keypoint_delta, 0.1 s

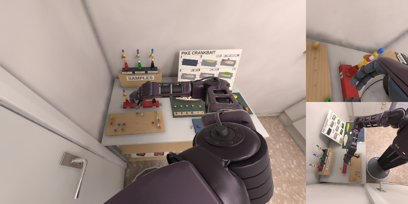R -101 552 384, 0 100 0, -76 1 65, 20, tips 12 23 105, 20 55 105, 5 56 106, -8 34 55, -19 34 49. Base. Head -34 54. Camera 669, 0 81 59, 100 0 0

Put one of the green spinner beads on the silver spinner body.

R500546499502501497495501503t500500500i500500500m500500500r500500500l500500499 B500500500
